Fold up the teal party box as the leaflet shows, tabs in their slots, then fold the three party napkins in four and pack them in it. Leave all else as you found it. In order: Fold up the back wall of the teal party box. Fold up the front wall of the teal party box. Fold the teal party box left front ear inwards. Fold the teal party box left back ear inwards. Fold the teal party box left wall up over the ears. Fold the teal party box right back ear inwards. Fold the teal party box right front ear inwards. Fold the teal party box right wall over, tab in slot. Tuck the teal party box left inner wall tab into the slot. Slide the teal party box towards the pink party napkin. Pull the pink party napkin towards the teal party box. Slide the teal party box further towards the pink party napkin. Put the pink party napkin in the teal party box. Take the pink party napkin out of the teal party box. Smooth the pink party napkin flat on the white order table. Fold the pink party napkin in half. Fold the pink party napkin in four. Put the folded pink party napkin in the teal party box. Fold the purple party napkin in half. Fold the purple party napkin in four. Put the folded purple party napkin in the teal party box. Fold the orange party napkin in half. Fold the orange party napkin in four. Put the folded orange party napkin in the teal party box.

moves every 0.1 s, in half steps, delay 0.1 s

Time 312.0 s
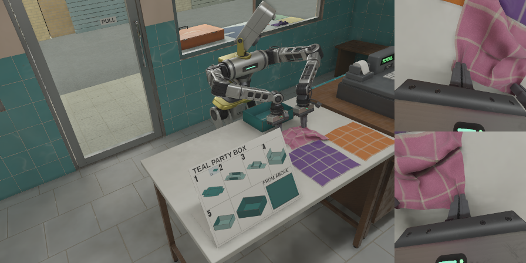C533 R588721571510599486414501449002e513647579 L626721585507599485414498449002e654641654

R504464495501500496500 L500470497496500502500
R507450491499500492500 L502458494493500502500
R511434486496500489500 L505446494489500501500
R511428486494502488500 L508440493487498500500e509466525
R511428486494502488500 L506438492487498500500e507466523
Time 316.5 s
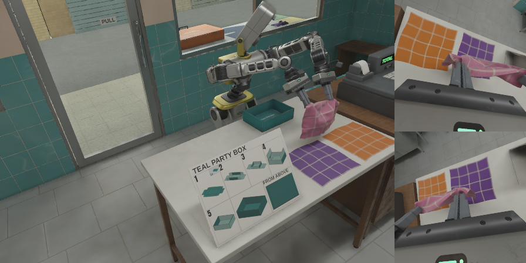C533 R609660538541581458415517450002e519631584 L643668558517581443415483450002e651626659

R501538496 L501530496
R501550493 L502538494
R502548494 L504536495
R501546496 L504534495
R500544497 L502534497
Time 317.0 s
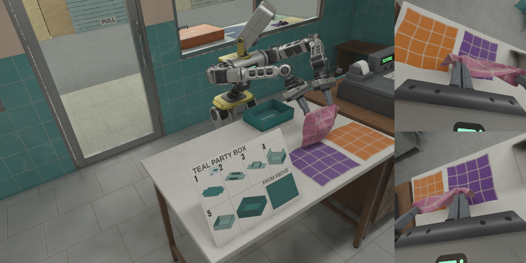C533 R609672536541581458415517450002e518636582 L644677557517581443415483450002e653630658

R494538508502500501500e490506497 L495532509502500501500
R488528521503498502500 L488526521503500502500
R484522528504498501500 L484522528503500502500
R482522527506500502500 L484522528505502504500e507492513
R481524531505500504500 L481524531506502502500e507492513
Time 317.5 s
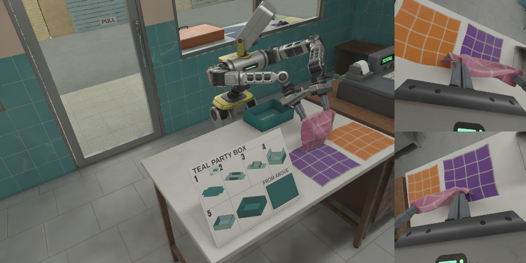C533 R606680541541582461415518450002e514637581 L641684562515582445415482450002e655630660

R478522538505498504500 L479524537506500502500e511494516
R475522542506498505500 L477524540506500505500e512496517
R475524539508500503500 L477524540506502505500
R477532540508498506500 L477530540509502505500
R475540542508498509500 L475534542512502504500
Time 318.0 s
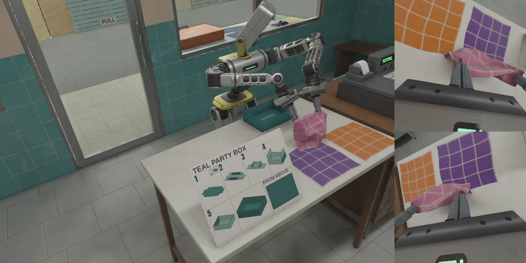C533 R600687552538586466415517450002e508638581 L635691572512586450415483450002e658629664

R474544543510498510500 L474538543513502503500
R474542543511498509500 L474538543513502503500
R474540543509498507500 L473540542512502504500
R475542542508498509500 L474540543512502504500e503502502
R475546542510498510500 L475540542512502504500e502500501
